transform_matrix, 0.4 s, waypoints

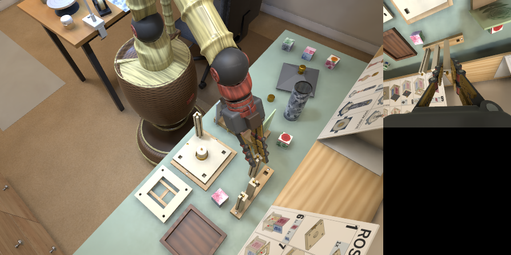R 657 -277 188, 45 -18 -88, 38 93 0, 19. Camera 723 -582 848, -35 38 -86, 82 57 -9
matrix: -0.811 0.378 0.446 0.657 0.333 0.926 -0.179 -0.277 -0.481 0.004 -0.877 0.188; gripper: 0.019

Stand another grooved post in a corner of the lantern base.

matrix: -0.594 0.737 0.323 0.617 0.648 0.676 -0.352 -0.265 -0.477 0.000 -0.879 0.190; gripper: 0.010
